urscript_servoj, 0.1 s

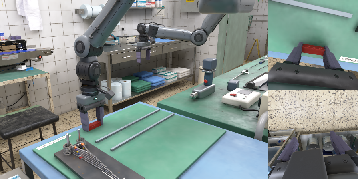R joints 25 -6 -19 77 11 -103 8, 551 -92 972, 0 0 -100, 0 -100 0, 94. L joints 22 88 -74 79 -38 7 81, 230 667 884, 0 0 -100, 6 100 0, 57. Torso joints 583. Base. Camera -383 1188 1278, 59 -74 -31, -79 -62 -1
servoj([0.4380, -0.1089, -0.3270, 1.3372, 0.1993, -1.7898, 0.1469]) # right
rq_move(0) # right
servoj([0.3795, 1.5309, -1.2905, 1.3762, -0.6668, 0.1174, 1.4057]) # left
rq_move(100) # left
set_torso([0.583])
set_base([0.000, 0.000, 0.0000])

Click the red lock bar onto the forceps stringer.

servoj([0.3817, 1.5459, -1.2867, 1.3922, -0.6730, 0.1178, 1.4092]) # left
rq_move(127) # left
set_base([0.000, 0.000, 0.0001])
